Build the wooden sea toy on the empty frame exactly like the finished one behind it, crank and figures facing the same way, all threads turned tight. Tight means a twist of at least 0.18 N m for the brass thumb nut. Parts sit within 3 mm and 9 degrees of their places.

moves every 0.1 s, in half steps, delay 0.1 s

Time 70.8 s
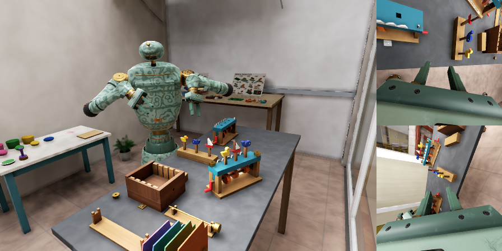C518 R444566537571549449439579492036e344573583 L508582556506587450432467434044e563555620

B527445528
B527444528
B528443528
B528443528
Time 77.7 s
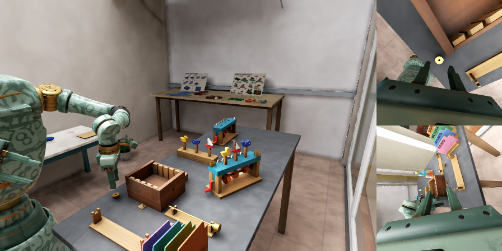C518 R399566373585549520467579449036e300573327 L427610429500600500514500401044e416563499

L498548500
L500548500
L500542500
L500534500
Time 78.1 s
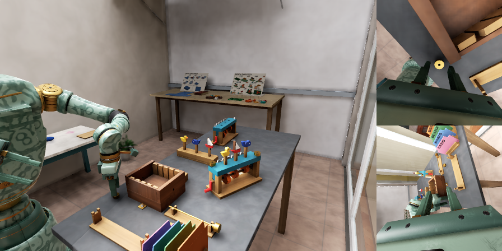C518 R399566373585549520467579449036e300573327 L427619429500600501515501401044e414567499

L500520500
hold
hold
L498498502500500498460
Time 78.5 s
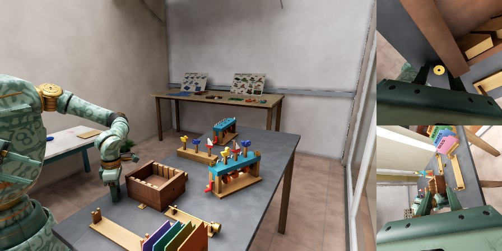C518 R399566373585549520467579449036e300573327 L427624429500600501515501401044e412570499

L498498502500500498460
L498498500500500500464
hold
hold
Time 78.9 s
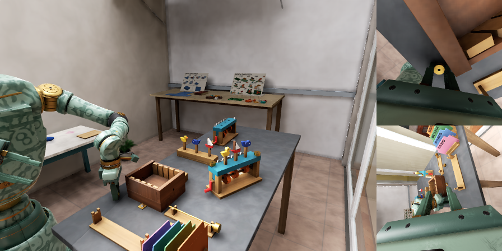C518 R399566373585549520467579449036e300573327 L427624429501600501515501401024e412570499

hold
R493504483503508504500 L500478502
R486510464505516509500 L498454502
R480516444506524513500 L494430503500506500500
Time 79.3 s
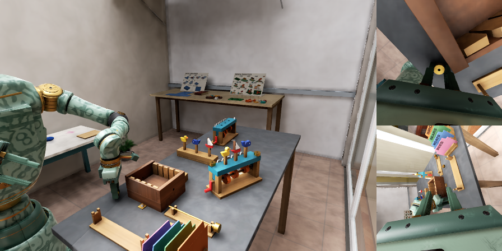C518 R399566370585550518464579451036e299573326 L427621429501600501515501401024e413569499

R476520433507530517503 L491416505500514500500
R473522429509534519500 L500408500500524500500e516456496
R471522429509534519500 L514408488500530500500
R473524425509534517500 L532418473500532502500
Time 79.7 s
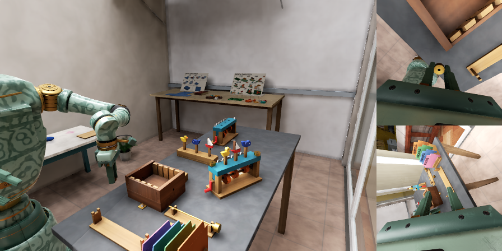C518 R394570359581558506448577463039e294570323 L426607430501600500506500400024e416561500

R473524427509534517500 L543432463500532500500
R471524427509534519500 L552444456500534500500
R471522429509532519500 L552452456500532498500
R471522427509532519500 L543462463498526498500
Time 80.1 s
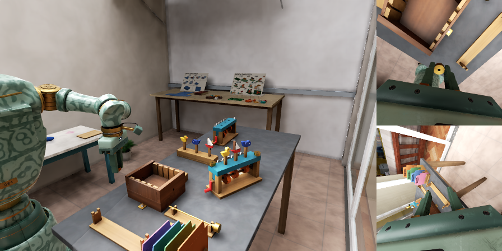C518 R387575342572569489430570486039e288566320 L436591421499600501479501402024e418553490

R471520429507534519503 L531474475498518498500
R470520432507534519500 L516486487
R470522432509534519500
R469522430509532519500 L500498500500500500500
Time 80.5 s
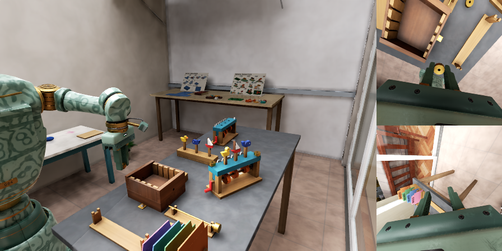C518 R381580327558579479421561508042e286562318 L442586417500600500469500405024e418550482

R470520434509532517500
R476516447506526513500
R482512462503518510500
R489504481501510506500
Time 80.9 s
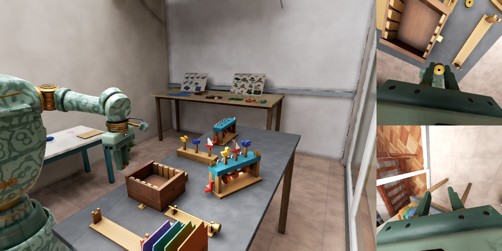C518 R376584315544586473418551528042e284559317 L442586417500600500469500405024e418550482

R495500495
hold
hold
B501501500
B502506500
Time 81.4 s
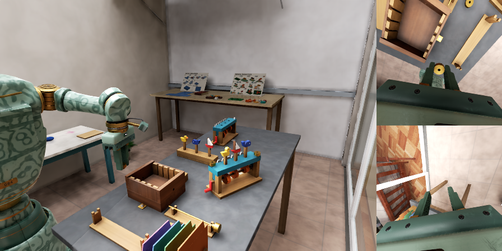C518 R375585313542586472418549530042e284559317 L442586417500600500469500405024e418550482

B505513500
L501500504 B507521500
B510528500
B512534500
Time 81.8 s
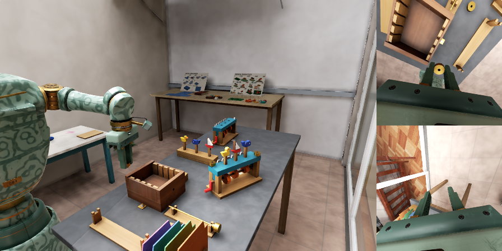C518 R379585316542586472418549530042e289559320 L445586419500600500469500405024e422550485

B514540499
B516546499
B518551499
B519556500
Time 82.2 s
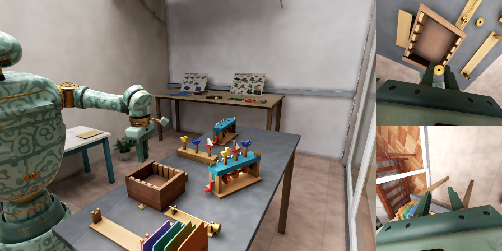C518 R390585325542586472418549530042e302559331 L457586428500600500469500405024e436550495

B521559500
B522562499
B523564499
B523566499
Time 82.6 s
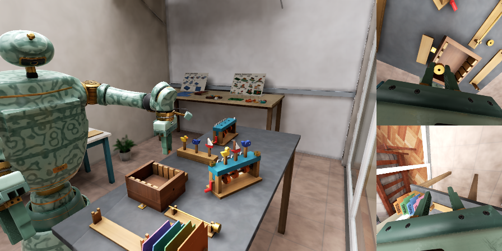C518 R410585340542586472418549530042e322559346 L477586443500600500469500405024e457550510

B523567499
B523566499
B523566500
B522564500
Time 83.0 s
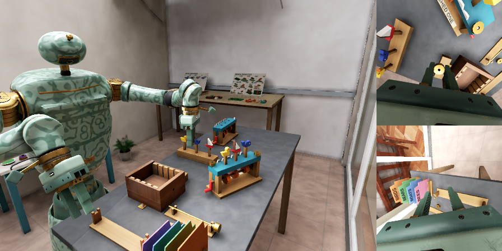C518 R433585357542586472419549531042e345559364 L500586460500600500468500405024e480550527

B521561500
B521558499
B519553499
B517549499
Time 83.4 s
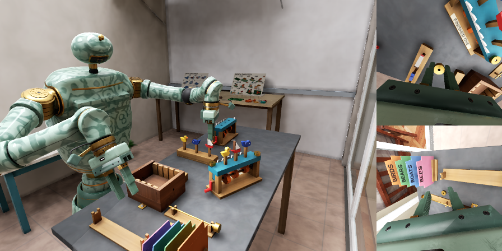C518 R455585374542586472419549531042e367559380 L522586477500600500468500405024e502550544

B515544500
B513538500
B511531500
B509525499
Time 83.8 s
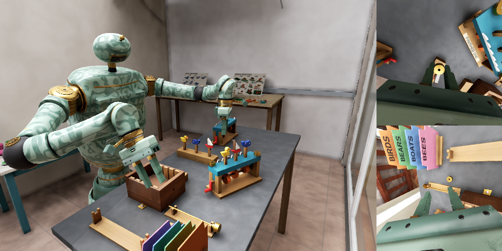C518 R472585386542586472419549531042e383559392 L539586489500600500468500405024e518550556

B507518499
B504511500
hold
hold
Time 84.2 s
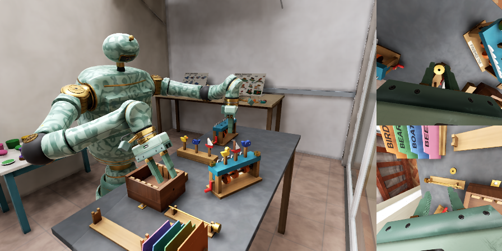C518 R480585392541586472419549531042e389559397 L548586495500600500468500405024e525550560

hold
hold
hold
hold
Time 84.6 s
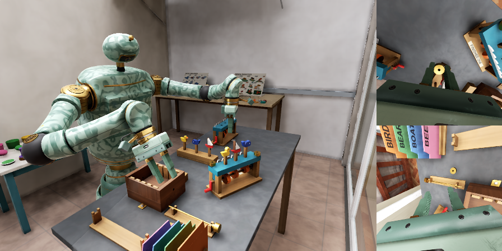C518 R480585392542586472419549531042e389559397 L547586495500600500468500405024e525550560

hold
R497512496505500507500
R499528490510500515500
R498542486513500522500
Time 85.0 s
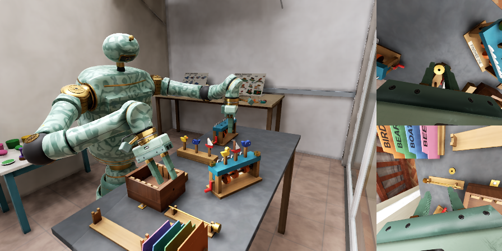C518 R480586392540588473418547532042e390559397 L547586495500600500468500405024e525550561

R497552482516502526500
R497554482518502528500
R497554482521502529500
R497552480521502529500
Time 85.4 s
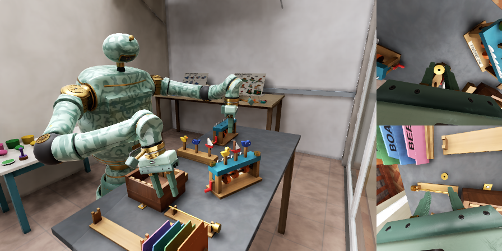C518 R480597388521597486411525537042e396560399 L547586495500600500468500405024e525550561

R495550482518500528500
R496540486513500520500
R497528490508500515500
R497514494505502507500
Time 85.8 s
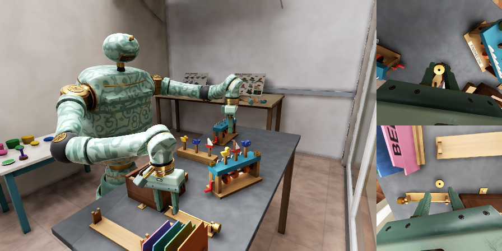C518 R479607385504600498408504540042e406560402 L547586495500600500468500405024e525550561

hold
R500498500500500500500
hold
hold
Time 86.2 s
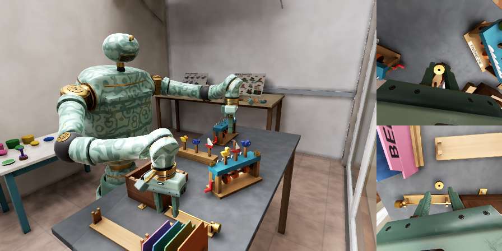C518 R479609384502600500408501540042e409560403 L547586495500600500468500405024e525550561

R498518502
R498538502
R500548502
R502546502500498500500
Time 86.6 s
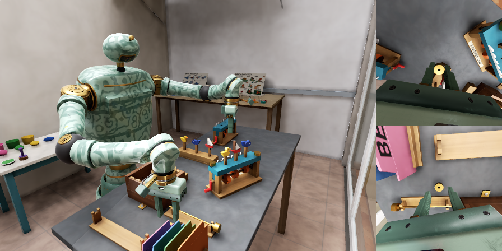C518 R479614384501600500408501540042e409562403 L547586495500600500468500405024e525550561

R500542502
R498536502
R498520500
hold
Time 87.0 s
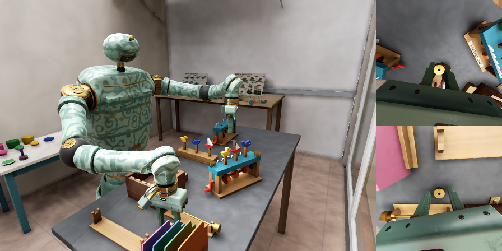C518 R479622385501600500408501539042e410566405 L547586495500600500468500405024e525550561

hold
R500498500500500500460
R500498500500500500460
R500498500500500500476
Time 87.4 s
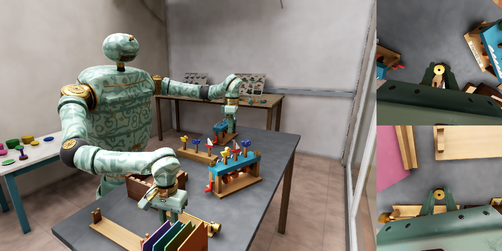C518 R479622384501600500408501539024e410567405 L547586495500600500468500405024e525550561

hold
hold
R498498502
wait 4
Re499484492
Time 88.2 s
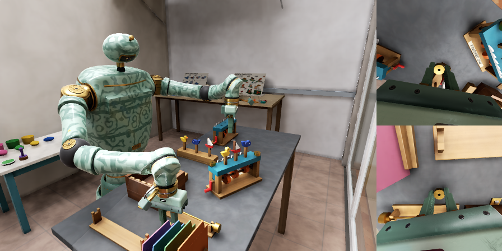C518 R479622384501600500408501539024e410567405 L547586495500600500468500405024e525550561

Re498472488
Re498470488
hold
hold
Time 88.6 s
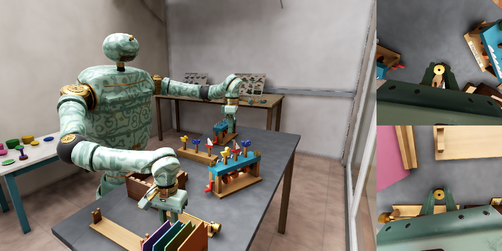C518 R479622384501600500408501539024e409562404 L547586495500600500468500405024e525550561

hold
R498478500 L498496488500492500500
R496454499 L498492472500480500500
R490430500500494500500 L495490456500472500500
R484416504502488502500 L494490448500466500500
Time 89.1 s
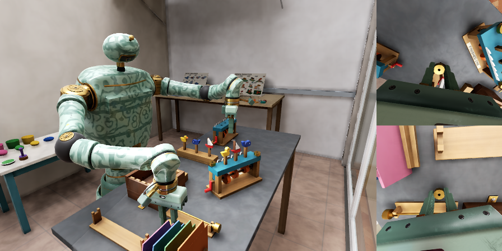C518 R479618384501600500408501539024e409560402 L547586493499600500474500403024e524549558

R490414514500480502500 L494488446500464498500
R499418522500472502500 L496488444500462498500
R509432531500466502500 L496488444500462500500
R515444532500464500500 L496490448500464500500
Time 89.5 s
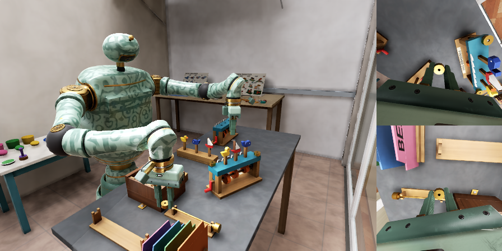C518 R477601387501600500404501526024e406552400 L547584481500600500500500400024e522544547

R517450534500464500500 L496490458500472500500
R517450534500466500500 L498492470500472498500
R517450536500466502500 L500494484500446498500
R517454532500468502500 L499498496500416500500
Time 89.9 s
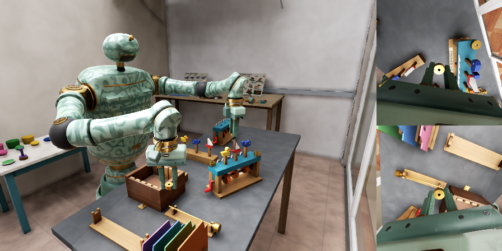C518 R481590394501600500400501501024e410548400 L546582472500600501522501403024e518541537

R514462526500474500500 L498498502500400502500
R509474519500482500500 L498498502500396502500
R503486510500490500500 L498498500500394502500
L500498500500396500500
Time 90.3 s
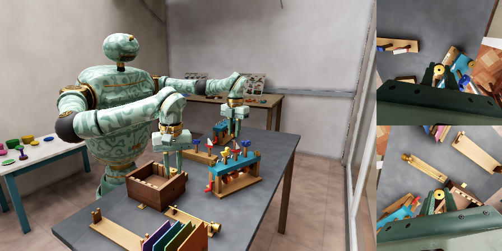C518 R484583399500600500402500482024e414544401 L546582472500600500578500437024e518538537

L500498500500396502500
R498498502 L498498500500396502500
L498496502500394502500
L498498502500394502500
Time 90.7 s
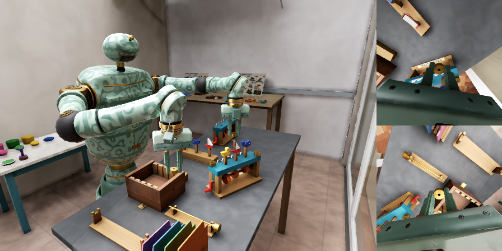C518 R484582399500600500402500481024e414544401 L546582471500600500600500507024e519534537

L500498502500396502500
L500498500502394502500
L500498500502394500500
L498498500500396500500
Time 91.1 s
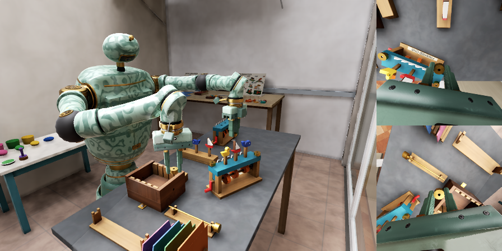C518 R484582400500600500402500481024e414544401 L546582472499600500567500574024e519531538

L498498502500396500500
L498496502500402502500
L498498500500438502500
L500498500500476500500
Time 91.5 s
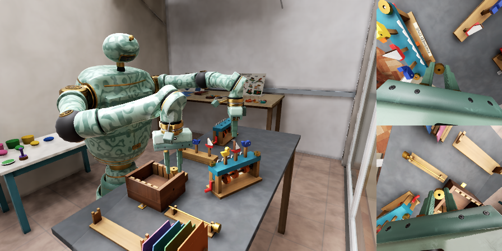C518 R484582400500600500402500481024e414544401 L546582472500600500500500600024e518528538

hold
hold
L498498500500500500500
B499503500
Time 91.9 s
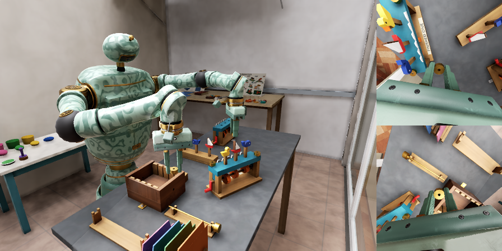C518 R484582400500600500402500481024e414544401 L546582472500600500490500599024e518527538

B496509500
B494517500
B491523499
B489530499
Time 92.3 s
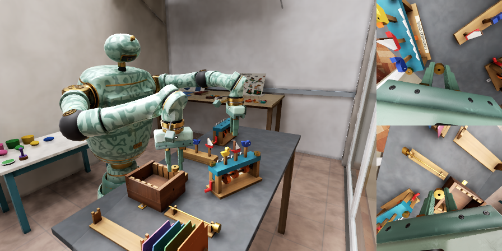C518 R485582404500600500402500481024e415544405 L547582476500600500489500599024e519527541

B486536499
B484541499
R501496504 B483546499
L498498502 B481550499
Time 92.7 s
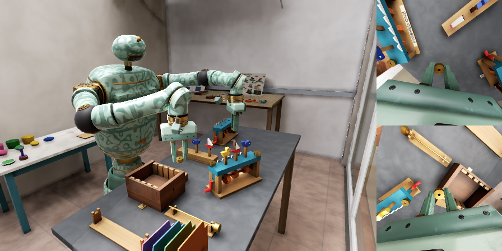C518 R488582420500600500402500481024e418544420 L551582492500600500490500599024e522527556

B480554499
B478557499
B478559498
B477560498
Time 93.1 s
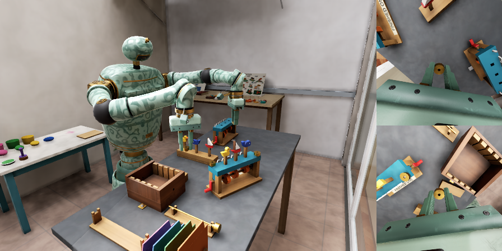C518 R494582443500600500402500481024e423544443 L556582515500600500490500600024e528527578

B477561498
B477560499
B478559499
B479556499
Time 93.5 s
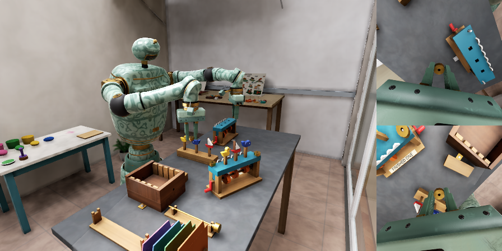C518 R500582469500600500402500482024e429544469 L562582541500600500491500600024e534527604

B480554499
B481550499
B482547499
B484541499
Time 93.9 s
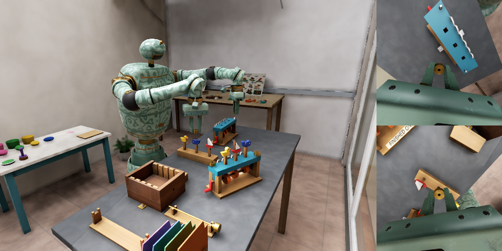C518 R505582492500600500402500482024e434544492 L568582563500600500491500600024e540527627

B486536499
B489529499
B491524499
B494517500
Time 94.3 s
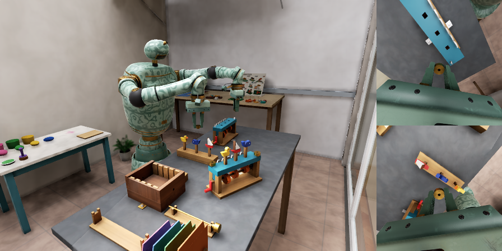C518 R508582506500600500402500482024e438544508 L571582577500600500491500600024e544527643

B497510500
hold
hold
hold
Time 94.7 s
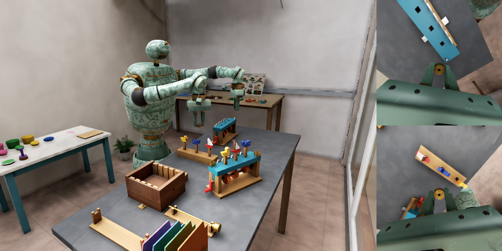C518 R509582510500600500402500482024e439544513 L573582581500600500491500600024e546527647

hold
hold
hold
hold
R508498515500492500500 L496508515
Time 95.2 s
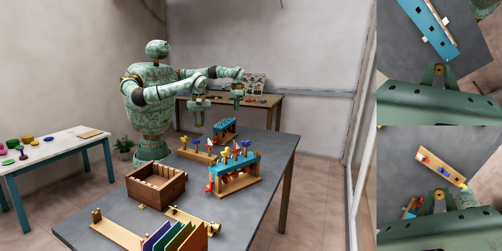C518 R509582510500600500402500482024e439544513 L572582581500600500491500600024e545527647

R519500532500482500500 L494520529
R531500548500472500500 L495524535
R537500557500466500500 L496520529
R539500561500464500500 L496510517
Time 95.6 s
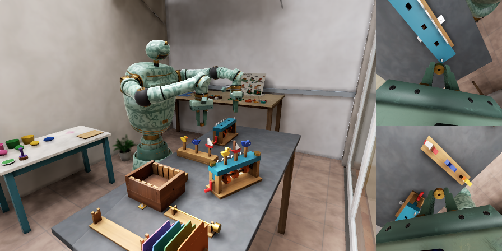C518 R514582517500600500405500468024e443544515 L572586586500600500491500600024e548528653

R539502561500462498500
R539502561500462498500
R539502561500464500500
R539500561500464500500
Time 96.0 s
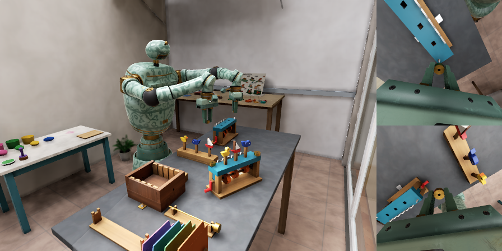C518 R521583528500600500415500447024e452545520 L571587587500600500491500600024e549529655

R539500561500464500500
R537500561500464498500
R537500557500464498500
R529500546500472500500
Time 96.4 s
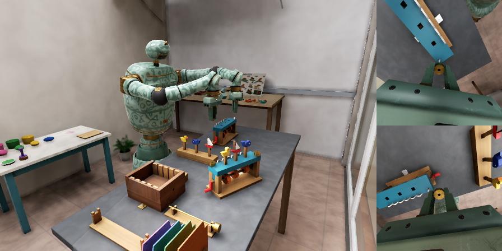C518 R531584542500600500434500425024e461546528 L571587587500600500491500600024e549529655

R521500535500474500500
R511498519500450498500
R503498508502420500500
R500498500502406500500
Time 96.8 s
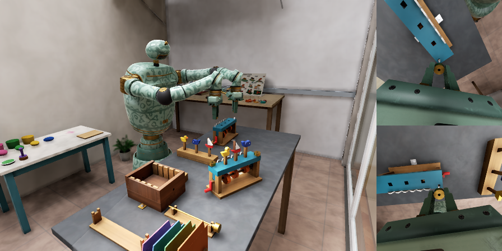C518 R535584547500600500461500408024e467548534 L571587587500600500491500600024e549529655

R500500500500404500500
R498500500498402500500e503510506
R498498500500408500500e500498500
R498498500500442500500
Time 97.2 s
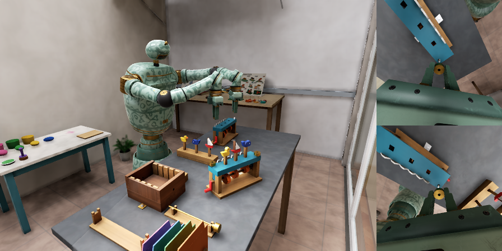C518 R535584547500600500529500404024e467551536 L571587587500600500491500600024e549529655

R498498500500476500500
hold
hold
R498504500500508500500 L498504500500492500500
